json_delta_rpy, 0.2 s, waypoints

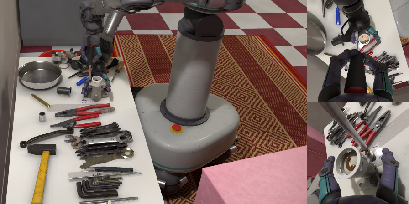R 334 7 47, 18 85 -50, 79 -42 -44, 83, tips 0 -49 96, 8 48 97, -8 48 97. L 352 -12 158, -1 -1 -100, -78 63 0, 7, tips 0 10 95, 8 -5 94, -8 -12 96. Camera 475 1153 838, -24 -78 -58, -97 21 11

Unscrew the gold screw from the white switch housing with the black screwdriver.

{"right": {"position": {"x": 0.3, "y": -0.2, "z": 0.0}, "thumb": {"thumb_x": 0.0, "thumb_y": 0.5, "thumb_z": 0.0}, "index": {"index_x": 0.0, "index_y": -0.1, "index_z": 0.1}, "middle": {"middle_x": 0.0, "middle_y": -0.1, "middle_z": 0.1}}, "left": {"position": {"x": 1.5, "y": -0.5, "z": -3.1}, "rotation": {"roll": -0.4, "pitch": 0.3, "yaw": 28.5}, "grip": 0.00, "thumb": {"thumb_x": 0.0, "thumb_y": -19.9, "thumb_z": -11.9}, "index": {"index_x": 0.0, "index_y": 9.0, "index_z": -4.7}, "middle": {"middle_x": 0.0, "middle_y": 20.3, "middle_z": -11.0}}}
